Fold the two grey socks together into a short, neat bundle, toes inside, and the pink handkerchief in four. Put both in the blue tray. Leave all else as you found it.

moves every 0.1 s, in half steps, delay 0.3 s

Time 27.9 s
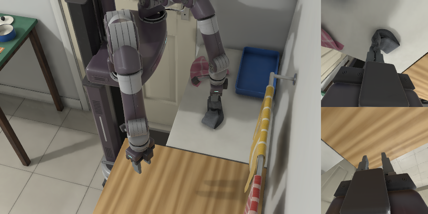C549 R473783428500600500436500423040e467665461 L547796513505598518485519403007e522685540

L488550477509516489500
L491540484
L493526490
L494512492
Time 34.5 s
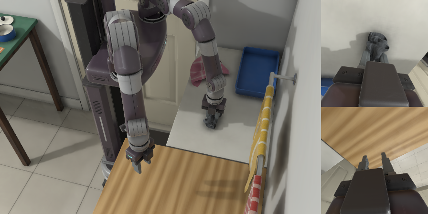C549 R473783428500600500436500423040e467665461 L546818506500600500406500534026e526701537

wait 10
L500474503
L500446503
L499422506500498500500
L505410514500494500500
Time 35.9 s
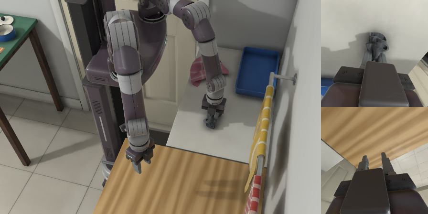C549 R473783428500600500436500423040e467665461 L545817506500600501406500534019e526699538

L527424540500482500500
L550446565500466500500
L564474585500456500500
L572492596500450500500
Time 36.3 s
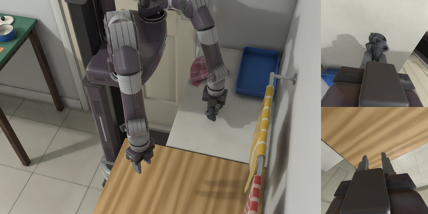C549 R473783428500600500436500423040e467665461 L547800508501600500405501530019e525684543

L574500599501448502500
L573500598501450502500
L573500598502450499500
L573502598502448499500
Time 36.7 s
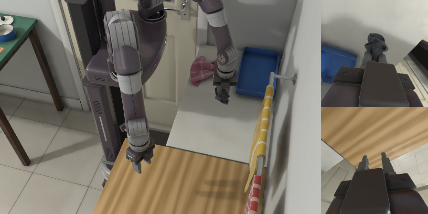C549 R474783428500600500436500423040e467665461 L561796526500600499400500497019e536679556

L574502599502448499500
L576502601502448499500
L574500599500450497500
L574500599500448497500
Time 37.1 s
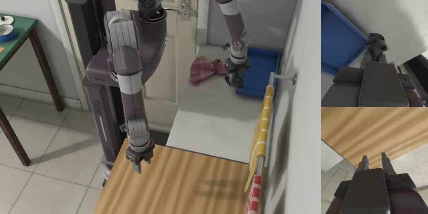C549 R473783428500600500436500423040e467665461 L577796547499600500409499459019e546680569

L573502598502448499500
L573502598502448499500
L574502599502448499500
L573500598502450499500
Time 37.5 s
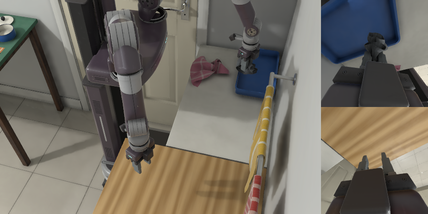C549 R473783428500600500436500423040e467665461 L593796568500600499431500428019e554684584

L563500583502458499500
L547500565500468497500
L526500536500482497500
L507500513
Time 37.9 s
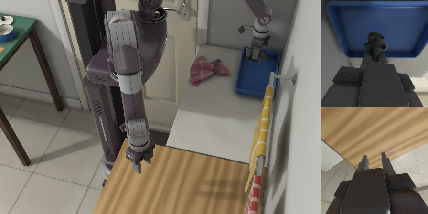C549 R474783428500600500436500423040e467665461 L610797591499600500465500406019e559692596

L500498503500498500500
hold
hold
hold
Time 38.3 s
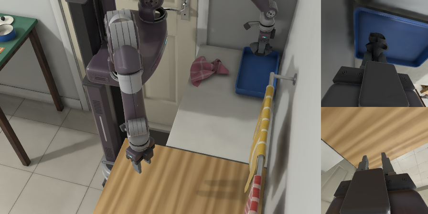C549 R473783428500600500436500423040e467665461 L613797595500600500473500404019e560694599

hold
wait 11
L499516498
L499534496
L499546496
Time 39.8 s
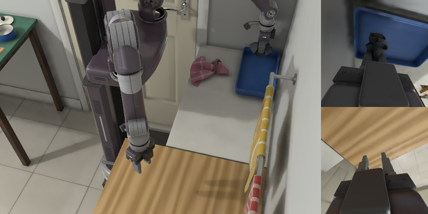C549 R473783428500600500436500423040e467665461 L613797595500600500473500404019e560694599

L499552498
L500552500
L498548501
L498538501
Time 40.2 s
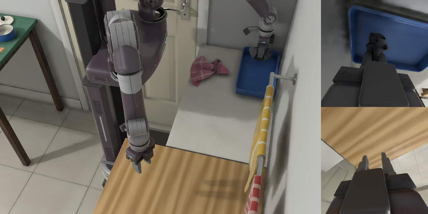C549 R474783428500600500436500423040e467665461 L613808594500600500473500404019e562702598

L500526500
hold
L498500501500500500513
hold
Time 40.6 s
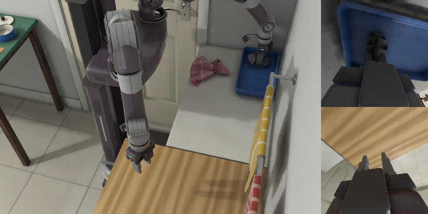C549 R473783428500600500436500423040e467665461 L613816594500600500473500404019e563710598

L500496503499500498535
L500492503
L497492502500500500534
hold
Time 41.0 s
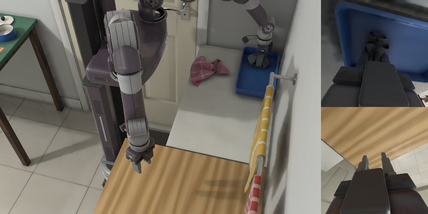C549 R473783428500600500436500423040e467665461 L613816594500600500473500404054e563710598

L498496501
hold
hold
hold
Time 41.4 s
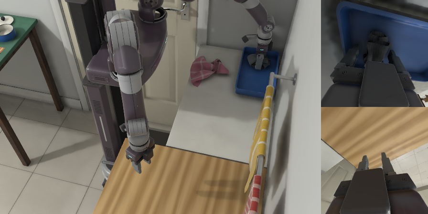C549 R473783428500600500436500423040e467665461 L613815594500600500473500404088e563709598

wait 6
L498474501
R500498503 L498448501
R504498512500498500500 L494426499
R511498529501494502500 L488416497502500499497
R529494563504486502500 L476438495503498500500
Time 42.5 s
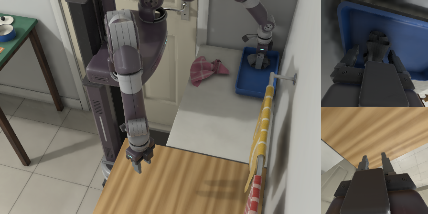C549 R474783428500600500436500423040e467665461 L613811594500600500473500404088e562704598

R545492596504480502500 L466466490503498500491
R551492611504476502500 L462486488503498500500
R553492617507476503500 L462488488503496500493
R553494617507476503500 L460490489503496500500
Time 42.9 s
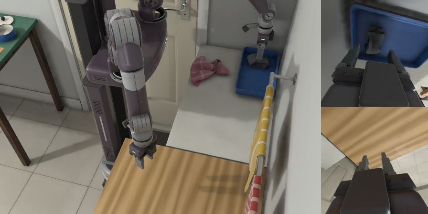C549 R479783440498600501443500418040e472662467 L609797592501600502474502404078e559690597

R552496616507476503500 L461490487503498500492
R555498616507476503500 L459492485503498500500
R553502617506476501500 L461494487504496499494
R553508617504474499500 L461498487
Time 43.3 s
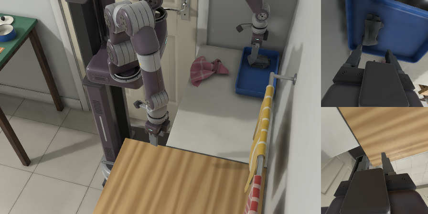C549 R489781462495600504457501410040e481658480 L602795590502600504476504403063e555683594

R552510616504476499500 L462500488503498500495
R552514616504476499500 L462502488503496500500
R551518614505476496500 L461506487503496500497
R551522614505476496500 L461510487503498500500
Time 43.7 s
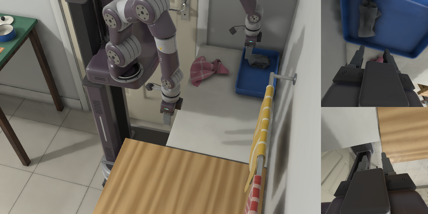C549 R500783487492600504475502403040e492658495 L593794586502600506478506403052e552679590

R551524614504476495500 L461512487504498499500
R551528611504476495500 L463512487
R551530611504478495500 L463514487503496500497
R553532610503478493500 L462518488503496500500
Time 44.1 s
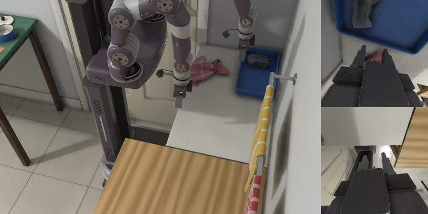C549 R511787511492600503493502400040e503662513 L585796583502600509480509402049e550678586

R553534610503478493500 L463518487502498499500
R551536611504476492500 L462518485503498500500
R549534608504476492500 L465516486504496499500
R544528594504480495500 L469514488
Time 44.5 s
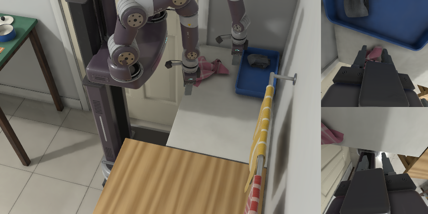C549 R521795535495600502510502401040e510671531 L578800581502599511483511402046e549679582

R532522571504486495500 L474510492
R517512540 L484504495
R506502515 L493500497
R501498502502498499500
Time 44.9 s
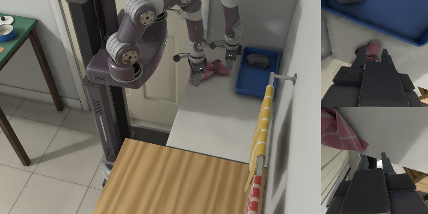C549 R531802556498600502526503403040e512680544 L571803578503599513485514402046e548680578

hold
hold
Le511498492
hold
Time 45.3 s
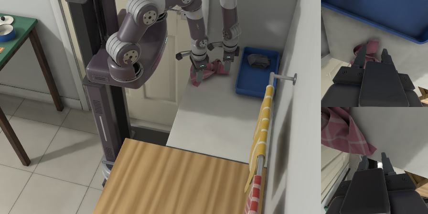C549 R532803559499600503528503404040e512680545 L570804577502599513484513402046e548681578

R497498500
R496498498 L498498497
L498498497502500499500
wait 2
R496520498500502500500 L498518501
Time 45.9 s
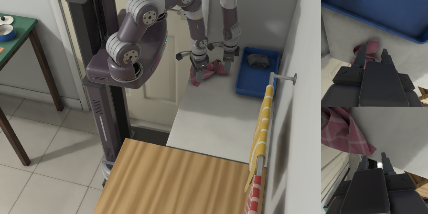C549 R532803559499600503528503404040e512680545 L570804577502599513484514402046e547681578

R496542498 L500540503
R499554498500502500500 L501552502
R498556497500502500500 L500552500
R496544498 L499540498
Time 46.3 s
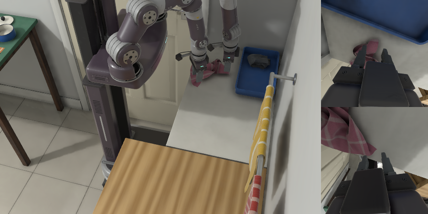C549 R531807559499600503527503404040e514684546 L570807577503599514484514402046e549685577

R497530500 L497528500
R497516502 L498514504
R496504505502500499493 L499508508500500500492
R495504511 L499508513
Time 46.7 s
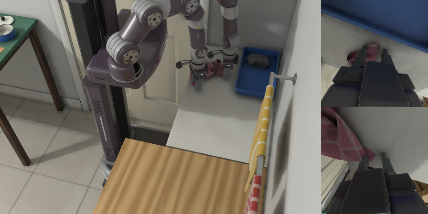C549 R532818559499600503526503404040e517693548 L570817577503599514484514402045e551693577

R495504516501502502486 L503508518503500500486
R494504519 L504508522
R496504518500500500490 L505506521502500499490
R498504514500500500490 L506506518502500499490
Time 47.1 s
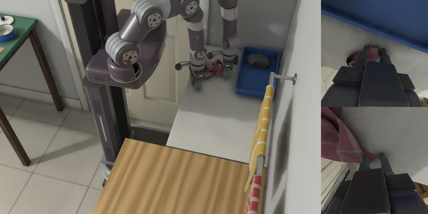C549 R531818560499600503526503404020e516693549 L570818579502599513484513402024e552693578

R499504508501500502495 L507506513504500499493
R498504504501500502495 L506506508504500499492
L505506506503500498495
hold
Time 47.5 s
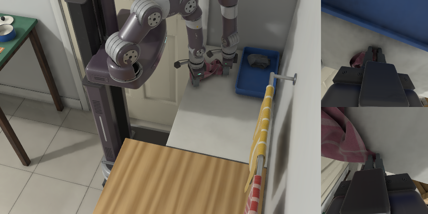C549 R530818562499600503526503404008e515694550 L570818582502599512484512402016e553693580

hold
hold
hold
R507478493497496500500 L506480505499488498500
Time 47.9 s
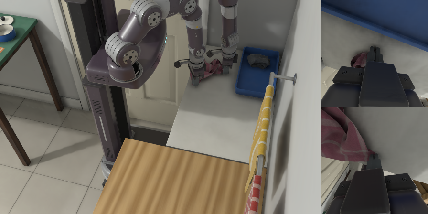C549 R530818563499600504526504404002e515694550 L570818582502599513485514402005e553694580

R519450481496492498500 L509450506497474500500
R529420472498490497500 L507420503493464500495
R532402462498488497500 L503402500492456499500
R536396454495486496500 L504394499492448499500
R541398451494484495500 L506398501490442500500
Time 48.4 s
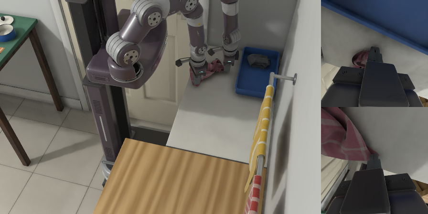C549 R534811560500600502530502405001e515685546 L572811583500599512497512401002e551685583

R546404447494482495500 L508404504489436498500
R550408444494480495500 L511408505489432495500
R550412444494480495500 L511412502488432494500
R549416442494482495500 L508418501490432493500
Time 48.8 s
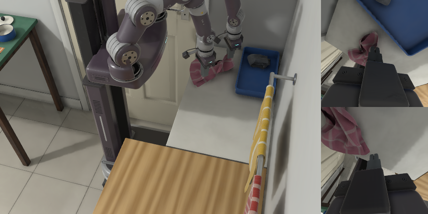C549 R542789551503600500541499409001e510669535 L574789584499600504537504407002e543667590

R549418442495482494500 L508418501491432491500
R549420442495480494500 L510420503493434490500
R542432452495484494500 L507434503496444491500
R530448463496488495500 L507450503497456492500
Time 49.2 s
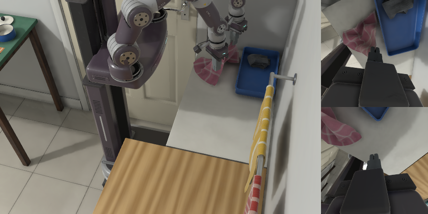C549 R555769538508600498555494416001e506659526 L577769585506600496582493443002e532655594

R518470480496492498500 L503474500498476497500
R505490494497498500500
hold
hold
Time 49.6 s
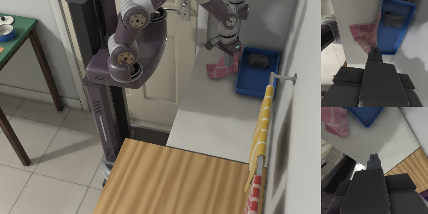C549 R562758530511599497562491422001e504656521 L578758585512599497595487472002e524650596

hold
hold
R496498498
R496500498 L497498500
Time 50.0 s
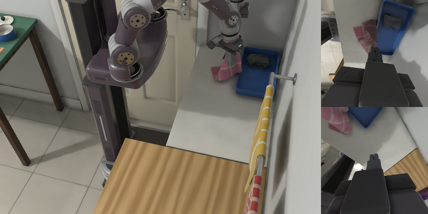C549 R563758530511599497562490422001e504656522 L578758585512599497595488473002e525650596

hold
hold
R497498500
hold
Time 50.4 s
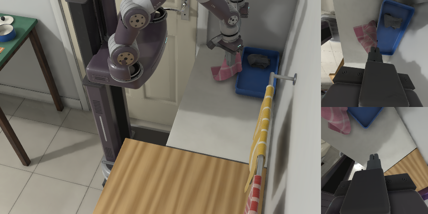C549 R563758530511599497562490422001e504656521 L578758585512599497595488473002e524650596

hold
hold
L497498500
hold
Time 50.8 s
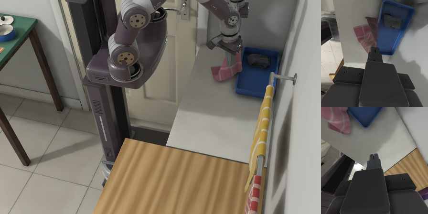C549 R563758530511599497562490422001e504656521 L578758585512599497595488473002e524650596

hold
hold
hold
hold
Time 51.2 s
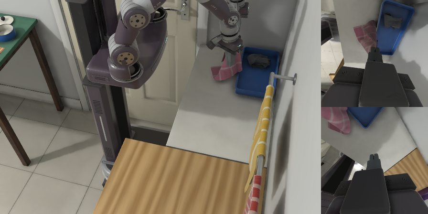C549 R563758530511599497562490422001e504656521 L578758585512599497595488473002e524650596

hold
hold
hold
hold
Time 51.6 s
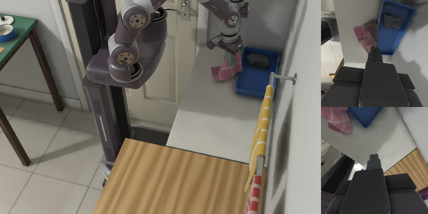C549 R563758530511599497562490422001e504656521 L578758585512599497595488473002e524650596

hold
hold
hold
hold
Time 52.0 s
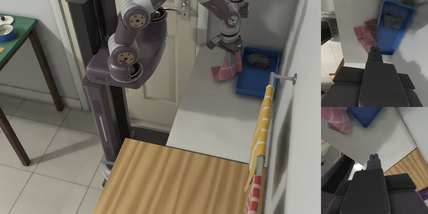C549 R563758530511599497562490422001e504656521 L578758585512599497595488473002e524650596

hold
hold
hold
hold
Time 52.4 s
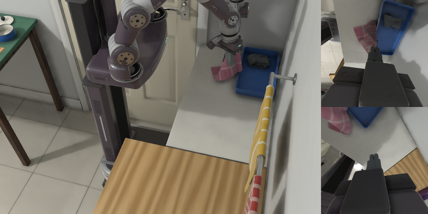C549 R563758530511599497562490422001e504656521 L578758585512599497595488473002e524650596

hold
hold
hold
hold
